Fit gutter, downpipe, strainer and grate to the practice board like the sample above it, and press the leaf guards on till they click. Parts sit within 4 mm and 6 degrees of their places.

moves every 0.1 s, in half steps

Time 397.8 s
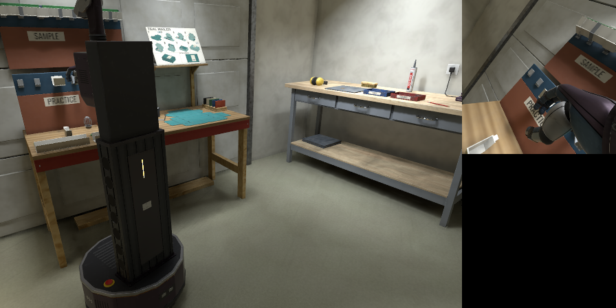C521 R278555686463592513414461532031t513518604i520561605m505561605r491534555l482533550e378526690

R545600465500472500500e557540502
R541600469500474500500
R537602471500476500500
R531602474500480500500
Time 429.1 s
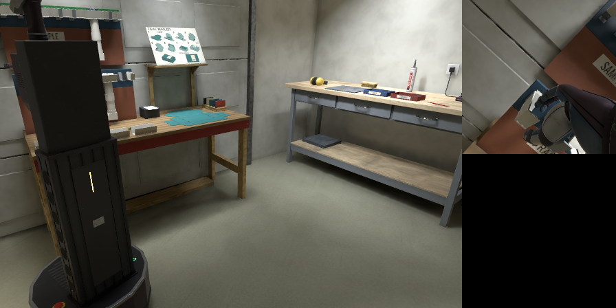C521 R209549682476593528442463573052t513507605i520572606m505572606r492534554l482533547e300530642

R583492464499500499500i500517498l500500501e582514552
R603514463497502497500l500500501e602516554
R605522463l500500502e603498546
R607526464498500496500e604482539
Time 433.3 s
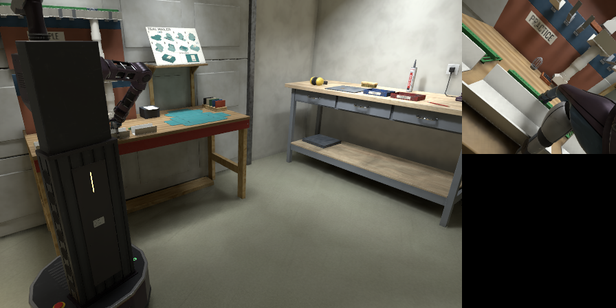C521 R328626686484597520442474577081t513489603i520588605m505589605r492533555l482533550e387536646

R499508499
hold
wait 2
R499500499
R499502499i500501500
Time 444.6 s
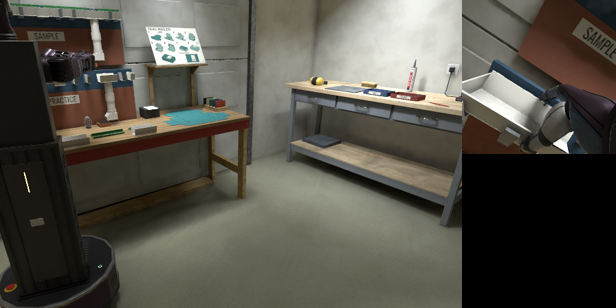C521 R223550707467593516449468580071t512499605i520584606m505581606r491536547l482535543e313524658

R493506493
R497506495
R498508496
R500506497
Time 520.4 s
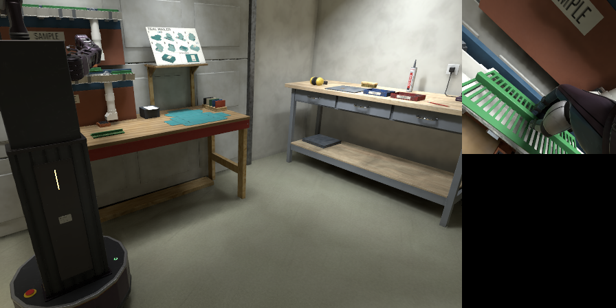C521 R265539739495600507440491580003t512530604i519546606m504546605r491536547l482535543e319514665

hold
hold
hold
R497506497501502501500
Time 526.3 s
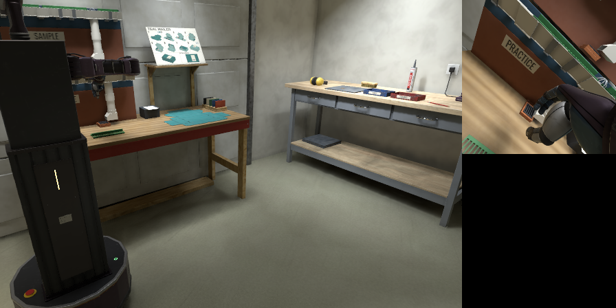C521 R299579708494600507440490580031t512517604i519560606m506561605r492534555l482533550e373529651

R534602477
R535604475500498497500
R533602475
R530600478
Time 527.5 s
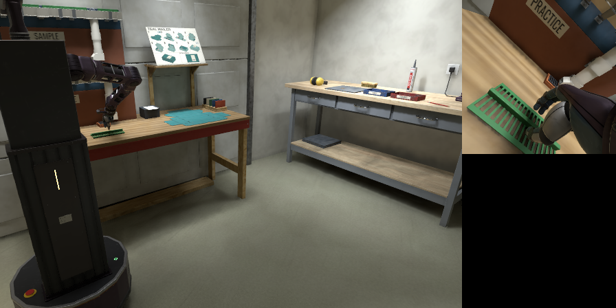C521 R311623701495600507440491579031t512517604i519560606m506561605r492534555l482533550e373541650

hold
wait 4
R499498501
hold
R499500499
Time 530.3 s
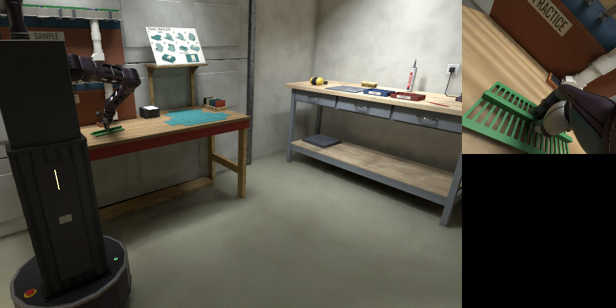C521 R310624701495600507440491579003t510529605i519542606m504546605r492534551l482533546e371543650

R478414494t506520492r500500498l500500498
R461408490
R444410485
R437412484r500501498l500501498
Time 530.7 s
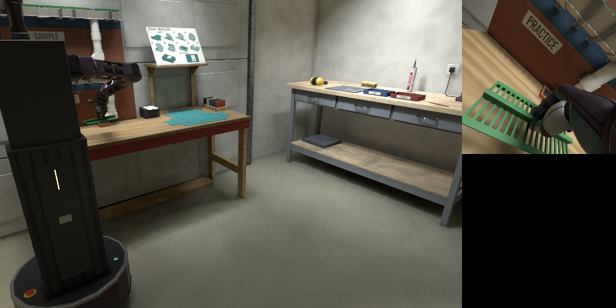C521 R301605698495600507440491579003t511529605i519542606m504546605r492534550l482533545e374536650

R432410483
R435410483
R435408483e473476521
R434410484r500501499l500501499
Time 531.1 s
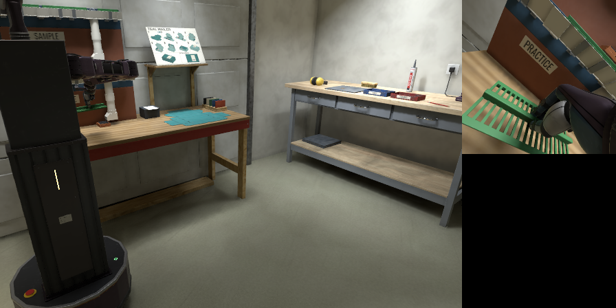C521 R288586695495600507440491579003t511529605i519543606m504546605r492535548l482534543e369532654

R432410483
R432410483
R434410484
R434412484
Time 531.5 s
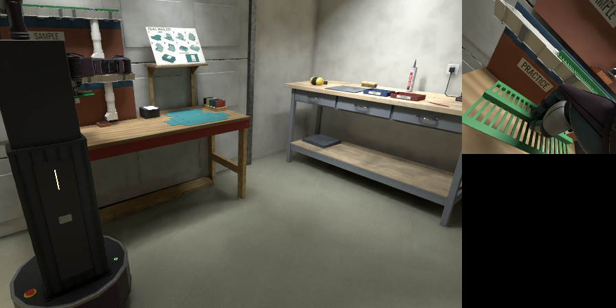C521 R274567692495600507440491579003t511529605i519543606m504546605r492536547l482535542e359528659

R433414485
R427414489
R424418492e429436517
R420422496e425414509
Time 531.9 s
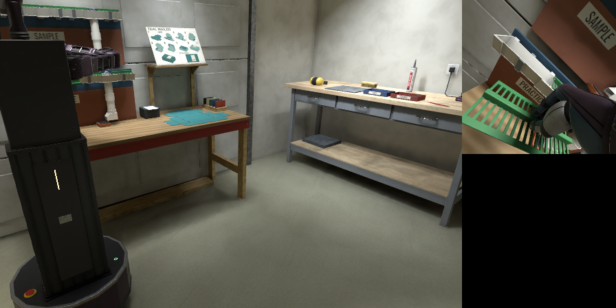C521 R258550690495600507440491579003t511529605i519543606m504546605r492536547l482535542e344520664

R415424502e422412500
R411438509e413432495
R405446520e406450491
R402462528
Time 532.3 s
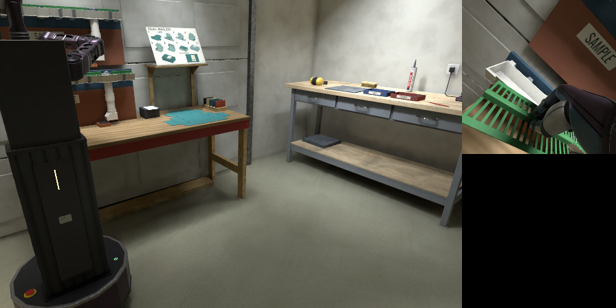C521 R239537693495600507440492579003t511529605i519543606m504546605r492536547l482535542e325504663

R404478535
R410494538
R421506537
R448514529
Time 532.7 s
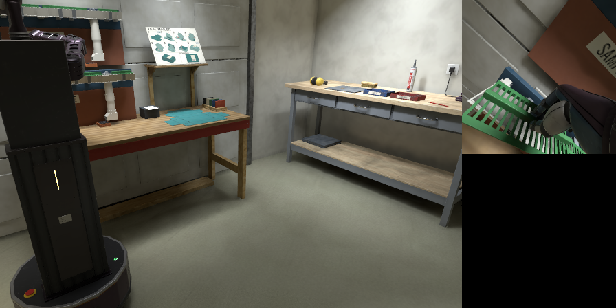C521 R221536701495600506440492579003t511529605i519543606m504546605r492536547l482535542e303505659

R473518519t506521492
R491516510
R496510504
R497504500
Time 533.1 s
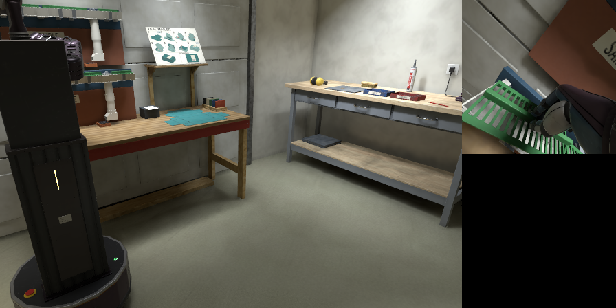C521 R219539703495600507440491579003t511529605i519543606m504546605r492536547l482535542e298507658

hold
hold
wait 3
R501498496
hold
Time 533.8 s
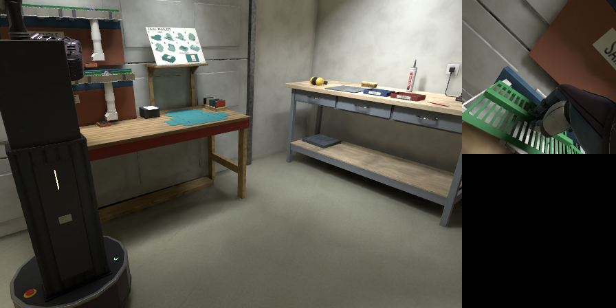C521 R219539703495600507440491579003t511529605i519543606m504546605r492536547l482535542e298507658

R501498496
hold
hold
R497498497499510501500
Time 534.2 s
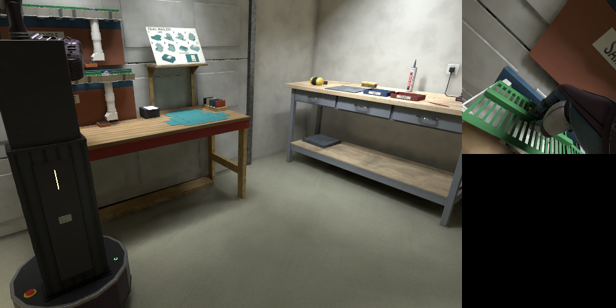C521 R219539703495600507440491579003t511529605i519543606m504546605r492536547l482535542e299507658

R496498499496518502500
R494496500496518502500
R496496499497514503500
R499498499499510501500
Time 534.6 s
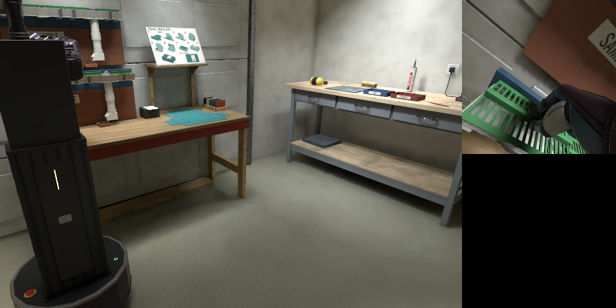C521 R218539704493600505450493586003t511529605i519543606m504546605r492536547l482535542e296507657

hold
R500498497500502500500
hold
hold
hold
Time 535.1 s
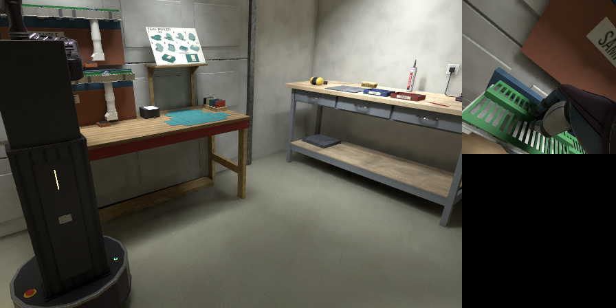C521 R218539704493600505452493587003t511529605i519543606m504546605r492536547l482535542e295507656

R498496496498500496500
hold
hold
R501498499
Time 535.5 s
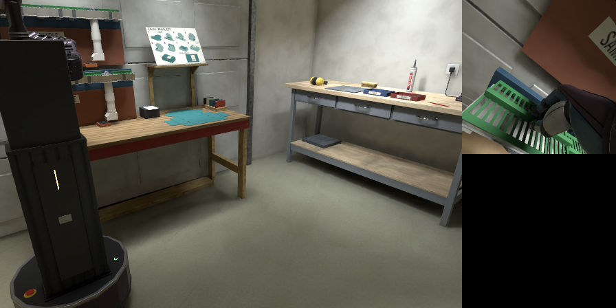C521 R218539704495600504452495587003t511529605i519543606m504546605r492536547l482535542e294507655

hold
hold
hold
R499508499
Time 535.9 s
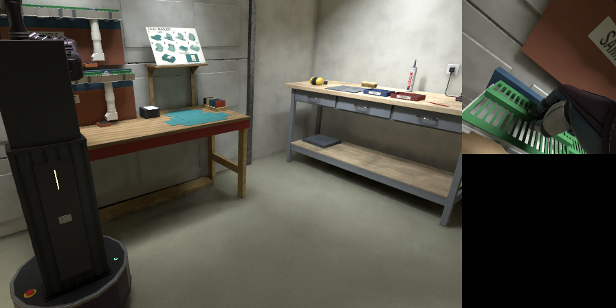C521 R218539704495600504452494587003t511529605i519543606m504546605r492536547l482535542e294507656

R497518500501498499500
R500522500
R500520497
R500518497501500501500
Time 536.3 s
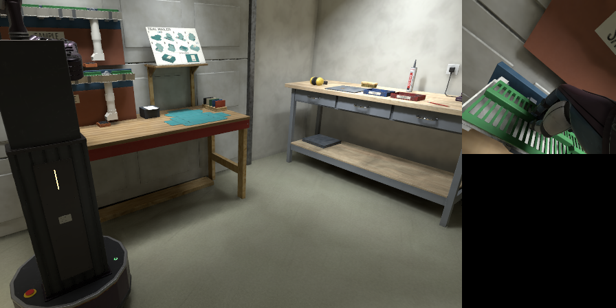C521 R218543704496600504451494587003t511529605i519543606m504546605r492536547l482535542e294509656

R500514497
R500508497
hold
hold
hold
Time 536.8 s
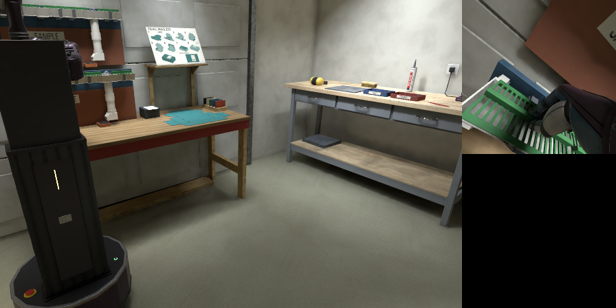C521 R218545704495600505451493587003t511529605i519543606m504546605r492536547l482535542e295510657

R500510494
R501520496e503502503
R500528497
R499534499
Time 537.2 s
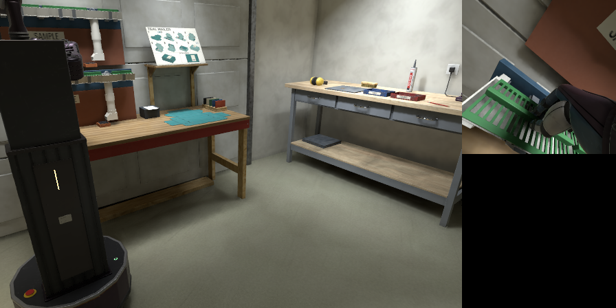C521 R218546704494600506451492587003t511530604i520544606m504546605r492536547l482535542e295510657

R499536499t503519493i498490496
R499536501
R499536504
R499534504
R499522504
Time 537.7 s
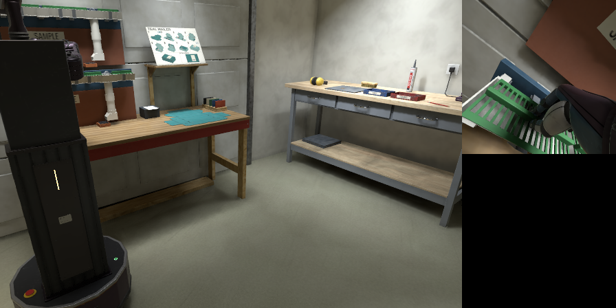C521 R218546703494600505451492587003t512530604i520544606m504546605r492536547l482535542e295510657

R499510504
R499500504
R499490501
R500488500
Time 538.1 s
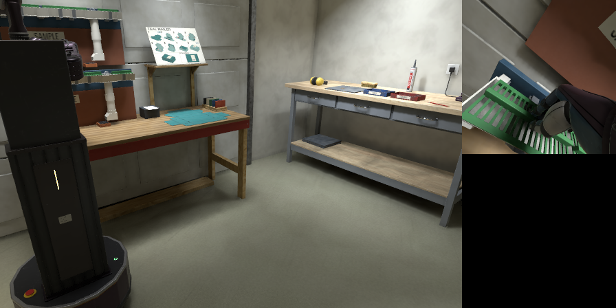C521 R218545704495600504451494587003t511528605i520542606m504545605r492536547l482535542e294510657

R500490497500500500500
hold
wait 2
R500496497
hold
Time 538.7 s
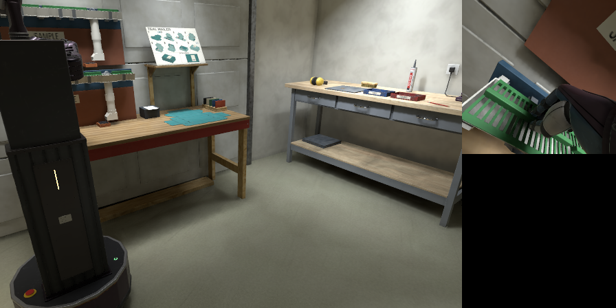C521 R218544704495600504451494587003t511528605i520542606m504545605r492536547l482535542e294509656

R501502496
R501506496
R500506497t504521492i498493496
hold
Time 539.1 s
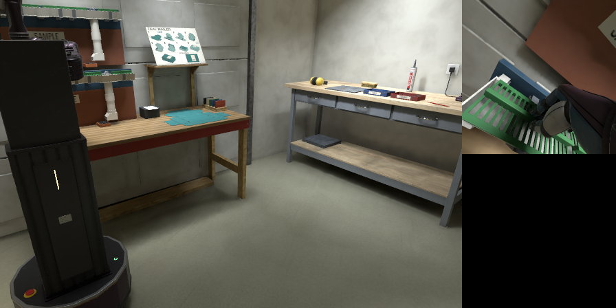C521 R218545704495600504451494587003t511528605i520542606m504545605r492536547l482535542e295510657

hold
R500498497t503516495i498494498m500495498
Rt501505498i499498499m500498499
Rt500499500i500501500m500501500
Rt500497500i500503501m500503500
Rt500496500i500505501m500505500
Rt501487499i500522499m500515500r500500501l500499503
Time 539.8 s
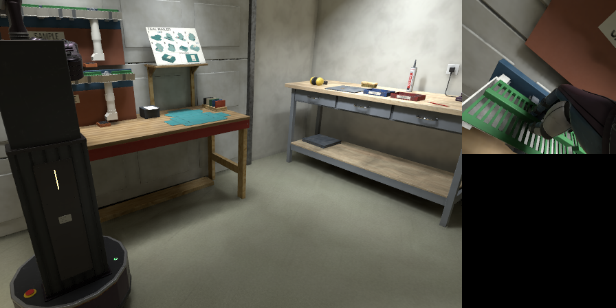C521 R218545704495600504451494587009t511525605i520544606m504548605r492536547l482535542e294510657

Rt501489499i500519499m500512500r500498505
R500498497t501495500i500513498r500499504l501498505
Ri500503499m501503500l500500503
R500494494t501502500r500498503l500500502
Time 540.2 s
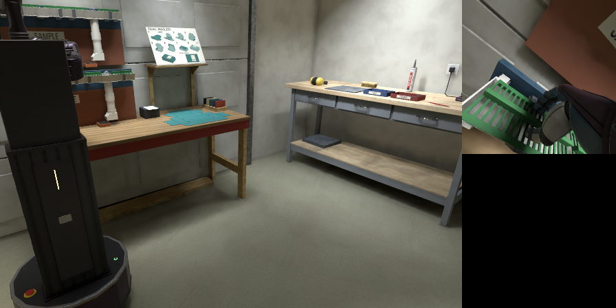C521 R218545704495600504451494587032t512516605i520562605m505560605r492535551l482533547e294510657

R508474485r500498503l500500501
R518456473l500500501
R537456447r500501502l501499502e557462514
R554466425e579448514
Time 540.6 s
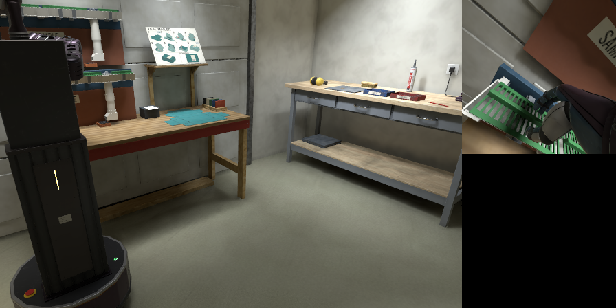C521 R222539699495600505451493587031t513518604i520561605m505561605r492533554l482534549e301505658

R563474414e584434502
R563476414l500500501e574426489
R558480417e564428479
R552482423e554444481
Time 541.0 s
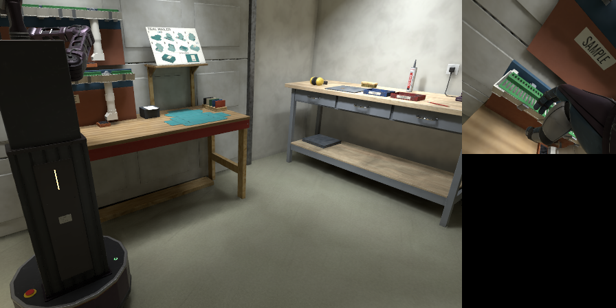C521 R235534682495600505451493587031t513518604i520561605m505561605r492534555l482533550e317490657

R538486445e539466486
R524490467e522478490
R512496481e511484491
R505498488e505486491
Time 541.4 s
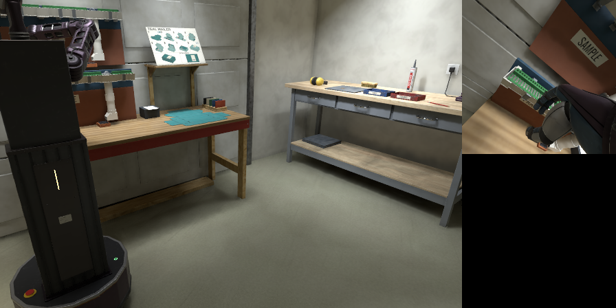C521 R241532674495600505451493587031t513518604i520561605m505561605r492534555l482533550e323485655

R501498493e502492494
hold
hold
hold
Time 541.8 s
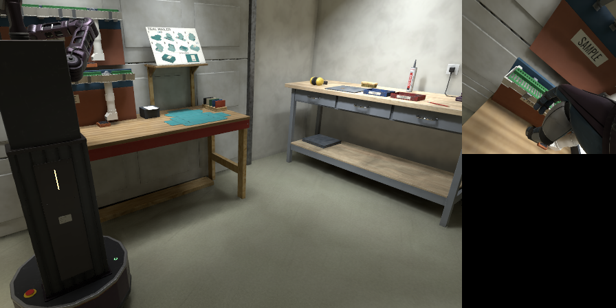C521 R241531674495600504451494587031t513518604i520561605m505561605r492534555l482533550e323484654

hold
hold
hold
hold
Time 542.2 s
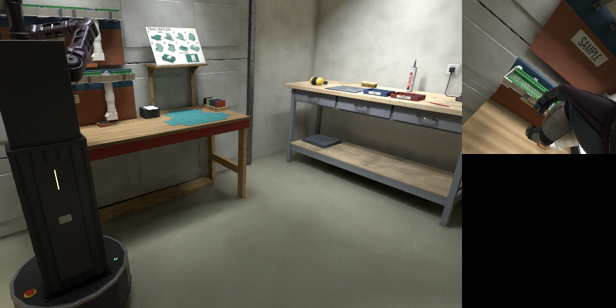C521 R241531674495600504451494587031t513518604i520561605m505561605r492534555l482533550e323484654

hold
hold
hold
hold
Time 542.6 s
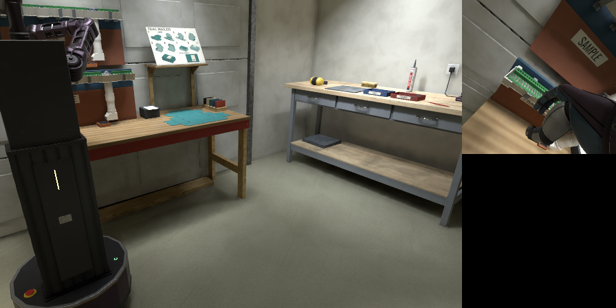C521 R241531674495600504451494587031t513518604i520561605m505561605r492534555l482533550e323484654

done
